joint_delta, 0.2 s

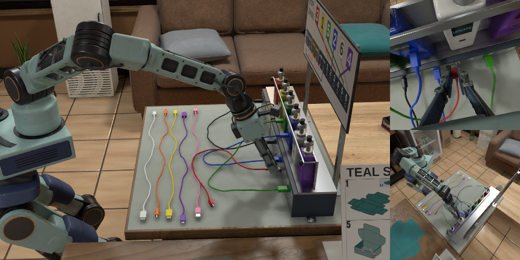R joints -107 -57 -129 82 -57 39 22, 562 -447 837, 37 -21 -90, -47 -88 1, 16. Torso joints 271. Base. Camera -139 -1312 1623, 40 75 -52, 87 -49 -3

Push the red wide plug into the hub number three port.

R489488500475501510491484 B500500500
